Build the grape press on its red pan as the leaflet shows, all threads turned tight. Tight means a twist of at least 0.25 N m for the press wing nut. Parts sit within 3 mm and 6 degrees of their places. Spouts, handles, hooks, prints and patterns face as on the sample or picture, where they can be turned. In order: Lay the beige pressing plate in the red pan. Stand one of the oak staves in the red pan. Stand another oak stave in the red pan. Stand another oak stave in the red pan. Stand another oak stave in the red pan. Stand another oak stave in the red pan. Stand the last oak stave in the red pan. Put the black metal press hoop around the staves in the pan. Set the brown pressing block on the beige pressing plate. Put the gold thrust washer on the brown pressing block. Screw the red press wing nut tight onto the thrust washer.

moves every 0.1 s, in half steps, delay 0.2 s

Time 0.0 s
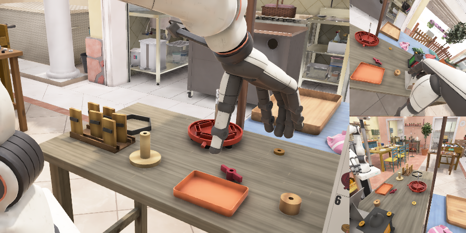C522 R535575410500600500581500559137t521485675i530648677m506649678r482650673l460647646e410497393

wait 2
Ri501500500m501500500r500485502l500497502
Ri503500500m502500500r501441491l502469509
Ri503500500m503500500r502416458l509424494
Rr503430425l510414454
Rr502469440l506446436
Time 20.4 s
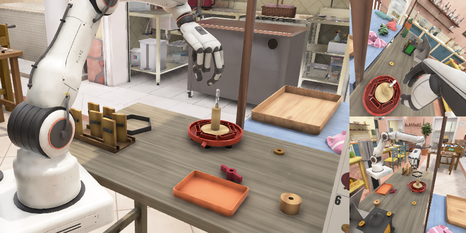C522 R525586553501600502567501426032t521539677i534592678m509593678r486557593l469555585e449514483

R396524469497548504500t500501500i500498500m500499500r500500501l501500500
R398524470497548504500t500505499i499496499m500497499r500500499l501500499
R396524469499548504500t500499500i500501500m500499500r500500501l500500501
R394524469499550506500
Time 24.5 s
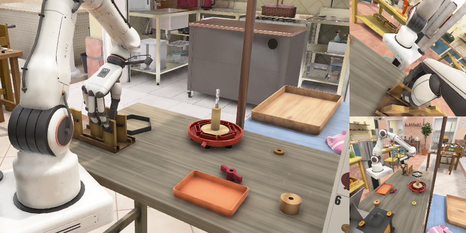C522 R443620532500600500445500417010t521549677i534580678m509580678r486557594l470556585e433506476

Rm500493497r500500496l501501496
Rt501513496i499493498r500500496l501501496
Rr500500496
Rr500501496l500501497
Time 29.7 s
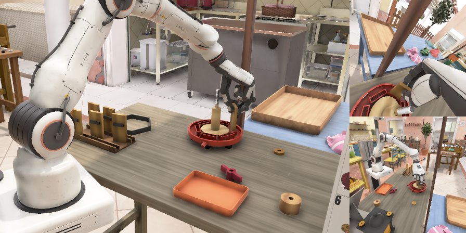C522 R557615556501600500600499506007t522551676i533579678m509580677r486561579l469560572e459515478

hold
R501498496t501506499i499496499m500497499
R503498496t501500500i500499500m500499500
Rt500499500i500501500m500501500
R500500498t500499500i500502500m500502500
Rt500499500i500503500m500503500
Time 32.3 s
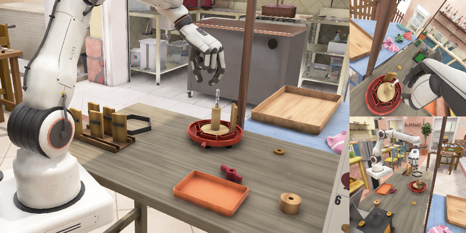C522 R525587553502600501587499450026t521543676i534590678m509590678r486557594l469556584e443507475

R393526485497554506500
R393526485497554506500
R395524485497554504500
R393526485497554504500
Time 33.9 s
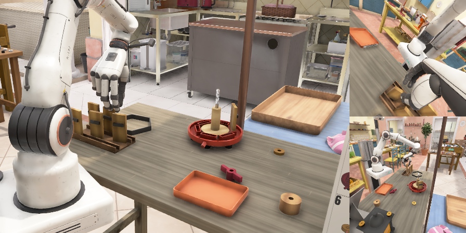C522 R450610545500600500471500404026t521543676i534590678m509590678r486557594l469556584e433510484

R498498498500500500500
hold
hold
R501510496
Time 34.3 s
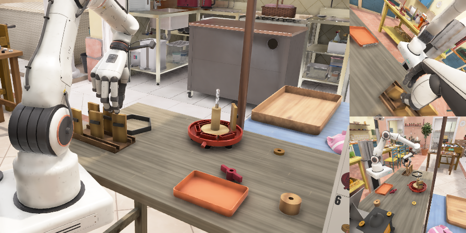C522 R450611545500600500470500404026t521543676i534590678m509590678r486557594l469556584e433510484

R499522496500502500500
R498534498
R498540498
R500536498
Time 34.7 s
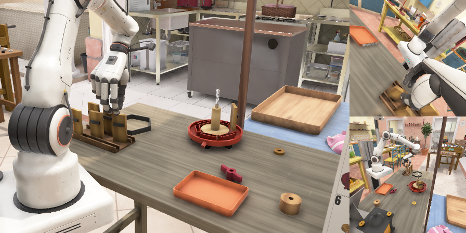C522 R449613544500600500470500405026t521543676i534590678m509590678r486557594l469556584e434511485

R501524496502500500500
R501510496
hold
hold
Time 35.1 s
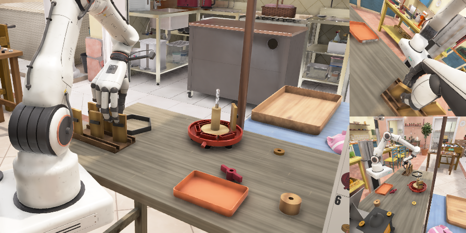C522 R449621545500600500469499405026t521543676i534590678m509590678r486557594l469556584e434512487

Rt500502500i500497500m500498500
Rt500505500i500495500m500495500
Ri500495500
Rt500504500i500495500m500495500
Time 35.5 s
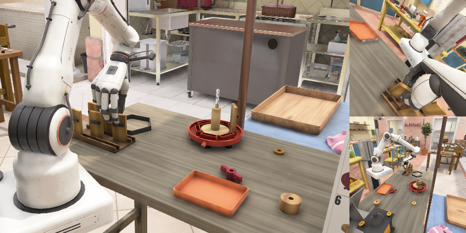C522 R449621544500600500469500405026t521543676i534590678m509590678r486557594l469556584e434512487

Rt500503500i500495500m500495500
Rt500503500i500495500m500495500
Rt500503500i500495500m500495500
Rt500499500i500494500m500495500
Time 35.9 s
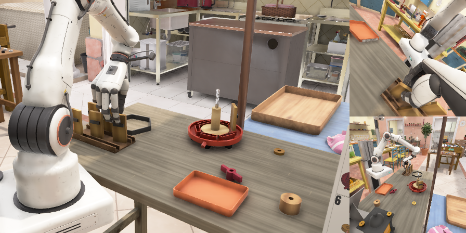C522 R449621544500600500469500405014t521549676i534583678m509584678r486557594l469556584e434512487

Rt500502499i500499499m500499499
Rt501509497i499497498m500498498r500501497l501500498
Rt502516496i499496498m499497498r500500496l501501496
Rt502515496i499494498m499495498r500500496
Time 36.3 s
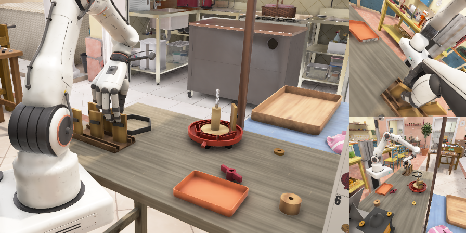C522 R449621544500600500469500405010t521548677i534578678m509579678r486557594l469556584e434512487

Rm499494497r499500496l501501496
Rt501513496i498492497m500493497r499500496l501501497
Rr500501496l501501497
Rr500501496l500501497
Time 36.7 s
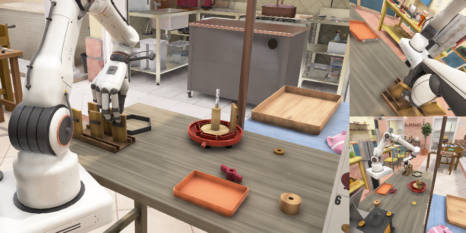C522 R449621544500600500469500405008t522552676i534580678m509580678r486557589l470557580e434512487

hold
Rr500501496l500501497
R500486498
R502472498r500501497l500501497
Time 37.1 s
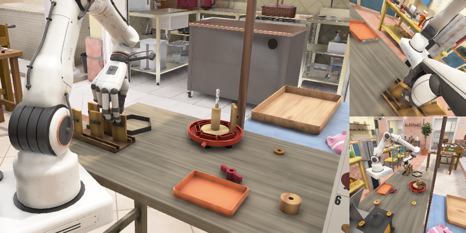C522 R449621544500600500469500405007t521551676i534580678m509580677r486558584l470558576e434512487

R515454497500496500500r499502498
R533446496500492500500
R563452497500484500500
R590466498500476500500r500502499
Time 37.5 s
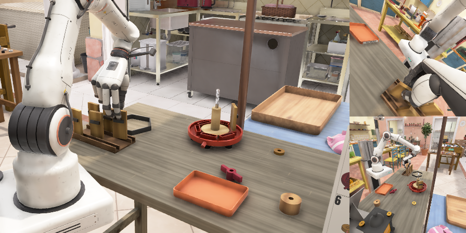C522 R450616544500600500471500404007t521551676i534580678m509580678r486559581l469559573e434511485

R604476496498474498500
R609482495498472498500
R609486495498472498500
R609486495500472498500
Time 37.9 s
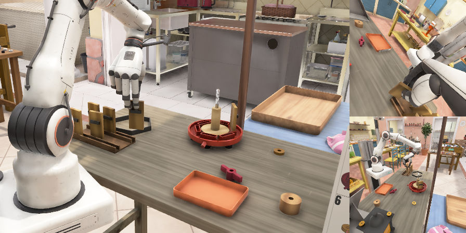C522 R468607544499600501486500401007t521551676i534580678m509580678r486561580l469559572e438511484

R611486495501472496500
R611488495501472496500
R606488497501472496500
R611486495499470496500
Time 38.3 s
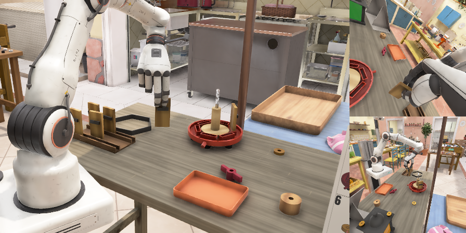C522 R491604543498600500507500400007t521551676i534580678m509580678r486561580l469559572e444513485

R611486495501470496500
R611488495500472498500
R611488495500472498500
R609490495501472496500
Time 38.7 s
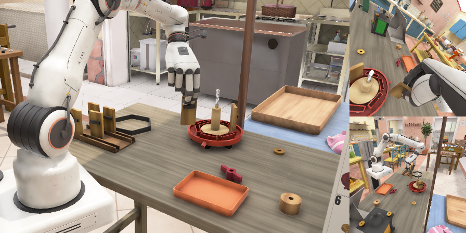C522 R515602543498600500528500404007t521551676i534580678m509580678r486561580l469559572e451516486

R598494495503474496500
R584502497503478496500
R563518497503484496500
R545534498501488496500
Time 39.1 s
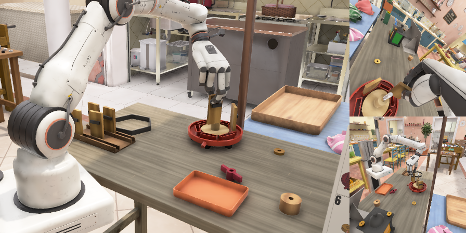C522 R537600542498600499546500411007t521551676i534580678m509580678r486561580l469559572e458520487

R523536498
R506528499
R500514498502498498500
R498504498
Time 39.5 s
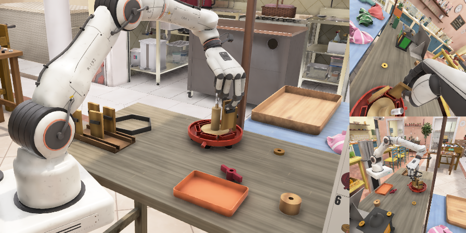C522 R548606542499600499554500416007t521551676i534580678m509580678r486561580l469559572e463523488

hold
hold
R498504502498502498500
R497508504497504495500
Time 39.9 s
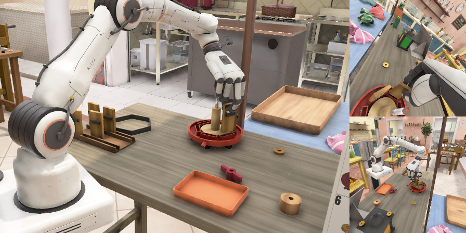C522 R548608542499600500555500416007t521551676i534580678m509580678r486561580l469559572e462523487

R497510504
R498508502
R498508500498500500500
R500508498
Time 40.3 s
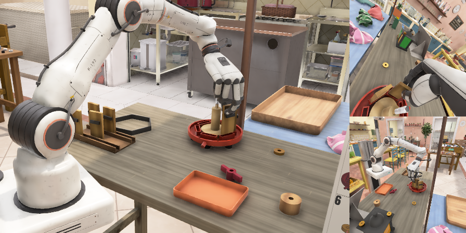C522 R547610543501600498553498415007t521551676i534580678m509580678r486561580l469559572e463524489

R500510498500500500500
R501514496502500500500
R499516496
R501516496502500500500
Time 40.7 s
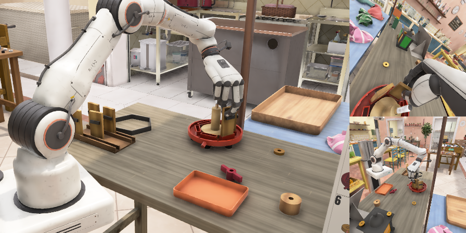C522 R548612543501600498553497415007t521551676i534580678m509580678r486561580l469559572e463526490

R498508498
hold
hold
hold
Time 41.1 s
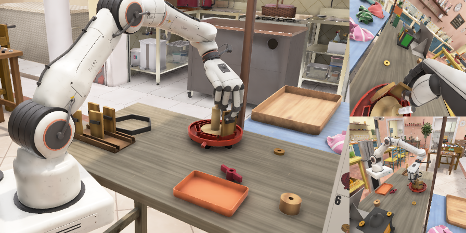C522 R548616542501600499553499415007t521551676i534579678m509580678r486561580l469559572e463525489

R501498496t500507498i499496499m500497499
Rt500499500i500499500m500499500
R501496496i500501500m500501500
Rt500499500i500502500m500502500
Rt500499500i500503500m500503500
Rt500498500i500503500m500503500
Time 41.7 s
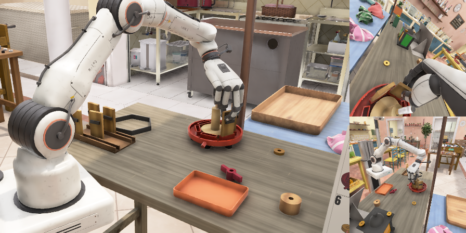C522 R548615542501600499553499415011t521549676i534581678m509581678r486561580l469559572e463525489

Rt500497500i500503500
Rt500496500
hold
R498486500
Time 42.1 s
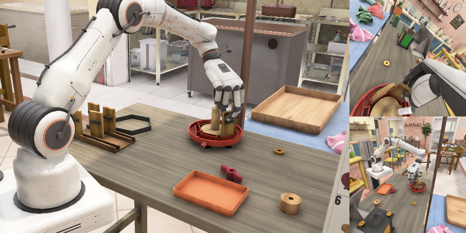C522 R548615542501600499553499415015t521548676i534584678m509584678r486561580l469559572e463525489

R498470500
R496448499
R488434498498502500500t501497500i500503500m500504500r500499502l500499502
R459432501500510500500i500505500m500505500r500497505l501498505
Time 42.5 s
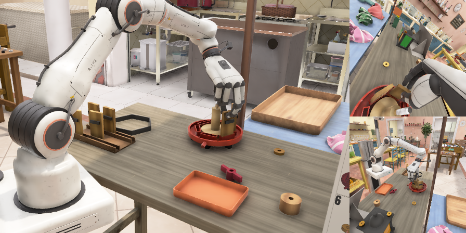C522 R548611542501600499553499415018t521545676i534585678m509585678r486561580l469559572e463525489

R428442503500516500500t500498500m500505500r500497509l501496506
R406464504500522502500r500499506l501498507
R396484502500524502500r500500505
R392498503500526502500r500500503l500501504
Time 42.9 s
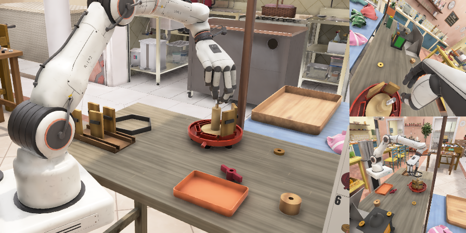C522 R537598543502600500546499411026t521543676i534589678m509590678r486558587l469556578e458520487

R392504503500526502500r500500503l500500503
R394508503500524502500r500500503
R392508503499524504500r500499502l501499502
R390510503499526504500r500499502
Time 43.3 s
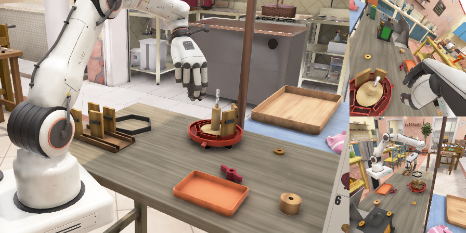C522 R515598544502600500529500404026t521543676i534590678m509590678r486558591l469556583e451516486

R394508501499526504500
R394508503499524504500
R392508503500524502500
R392508501500526502500
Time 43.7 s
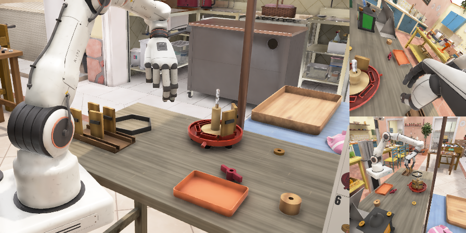C522 R492600546501600500511500401026t521543676i534590678m509590678r486557593l470555585e444514486

R390508501499526504500
R392508503501526504500
R392510503501524504500
R392508503501524504500
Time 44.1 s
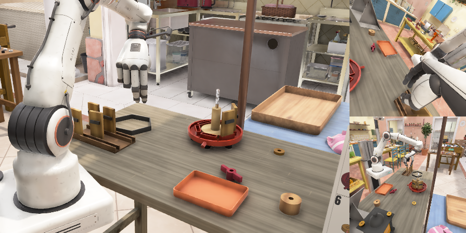C522 R469601547501600499493499400026t521543676i534590678m509590678r486557593l470555585e438512486

R394510501500526502500
R396512502500526502500
R400516502501522504500
R414520503501520504500
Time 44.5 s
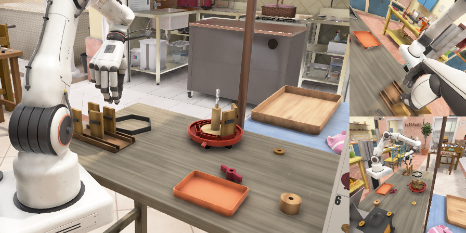C522 R446604549502600499474500403026t521543676i534590678m509590678r486557593l470555585e432511485

R431524500501516504500
R460526499501510504500
R484524499
hold
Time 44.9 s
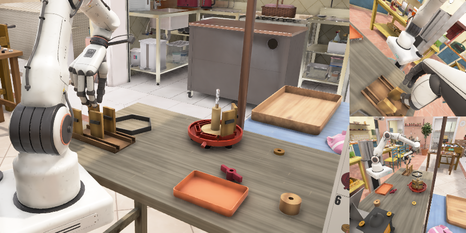C522 R429608550501600499462499408026t521543676i534590678m509590678r486557593l470555585e428511486

R501504496
hold
hold
R500508498502504500500
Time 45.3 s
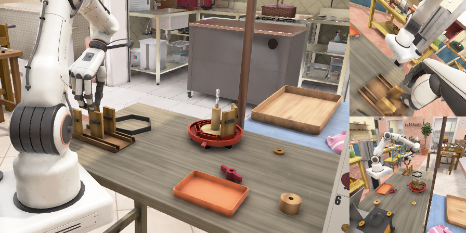C522 R428611550500600499461499408026t521543676i534590678m509590678r486557593l470555585e428511487

R500518498502506500500
R500530498
R500538498500502500500
R501534496
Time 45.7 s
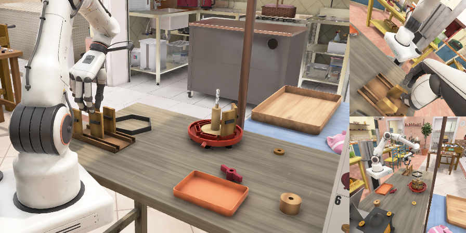C522 R428614550500600500458500409026t521543676i534590678m509590678r486557593l470555585e428511487

R501524496
hold
hold
R500498498
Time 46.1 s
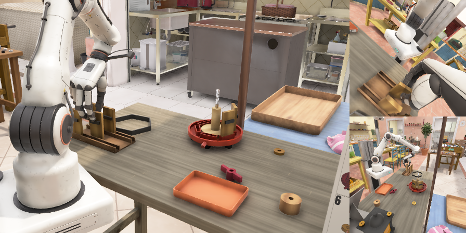C522 R428621550500600500458500409026t521543676i534590678m509590678r486557593l470555585e428513489

Rt500504500i500494500m500495500
hold
Ri500494500m500495500
Rt500503501i500494500m500495500
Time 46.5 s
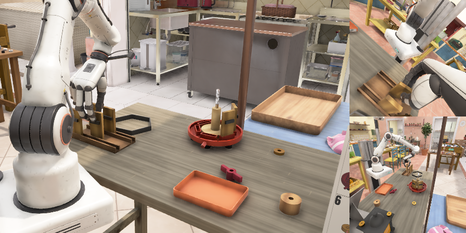C522 R428621550500600500458500409022t521544676i534587678m509588678r486557593l470555585e428513489

Rt500503501i500494500m500495500
Rt500504500i500494500m500495500
Rt500506500i500494500m500494500
Rt500502499i500499499m500494499
